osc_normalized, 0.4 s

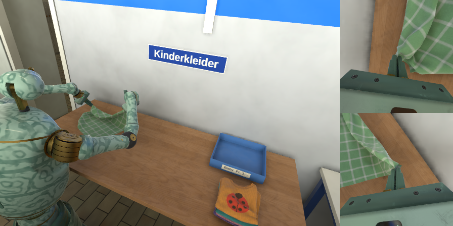R 699 -125 960, 47 41 -78, 87 -38 32, 2. L 708 263 891, 51 -26 -82, -84 3 -54, 2. Base. Camera -298 -842 1665, 80 33 -51, 41 -91 6

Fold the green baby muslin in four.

[0.000, 0.000, 0.000, 0.000, 0.000, 0.000, 0.97, 0.023, -0.026, -0.105, 0.016, -0.010, 0.010, 1.00, 0.000, 0.000, 0.000]
